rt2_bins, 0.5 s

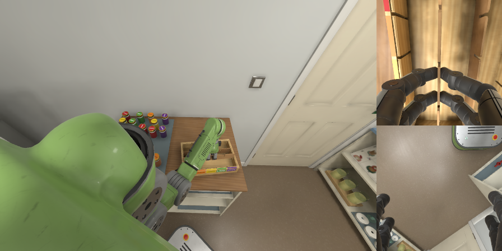R 379 -371 1065, 0 0 -100, 0 100 0, 126, tips 18 -74 147, 18 74 147, -18 74 147, -18 -74 147. L 487 238 953, -1 -3 -100, 69 72 -3, 0, tips 18 6 145, 18 -7 145, -18 -7 146, -18 6 145. Base. Head 42 47. Camera 92 52 1670, 51 46 -73, 67 -74 0

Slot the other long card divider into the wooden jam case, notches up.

0 128 128 128 128 128 128 0 128 128 128 128 128 128 128 128 128 128 128 128 128 128 102 127 127 128 254 128 128 128 128 128 128 128 128 128 128 128 128 128 128 128 128 128
